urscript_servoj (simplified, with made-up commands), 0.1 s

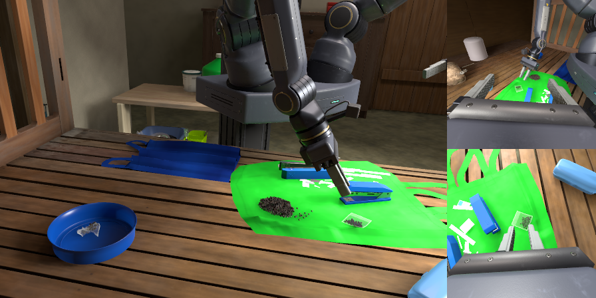R joints 19 50 -1 126 147 22 -31, 422 -177 80, 42 36 -83, 66 -75 0, 27. L joints 18 42 2 99 52 75 35, 454 101 299, -6 -97 -24, -99 8 -7, 110. Torso joints 286. Camera 830 -762 427, -77 52 -38, 55 84 3
right: servoj([0.3235, 0.8721, -0.0179, 2.1914, 2.5586, 0.3776, -0.5397])
right: rq_move(192)
left: servoj([0.3071, 0.7340, 0.0283, 1.7222, 0.9105, 1.3088, 0.6169])
left: rq_move(0)
set_torso([0.286])

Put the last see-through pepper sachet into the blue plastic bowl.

right: servoj([0.3082, 0.8968, -0.0222, 2.1703, 2.5710, 0.3826, -0.5377])
left: servoj([0.3068, 0.7344, 0.0283, 1.7214, 0.9104, 1.3091, 0.6176])
